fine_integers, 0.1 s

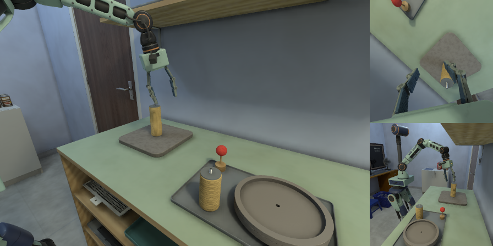R 627 -140 1091, 27 -6 -96, -83 49 -26, 79. Base. Camera 96 -641 1232, 75 56 -35, 59 -80 -1
62728,-13978,109076,-14715,25314,-2784,7896,0,0,0

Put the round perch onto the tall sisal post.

60544,-20010,108420,-19708,22005,-4366,7482,6,9,1
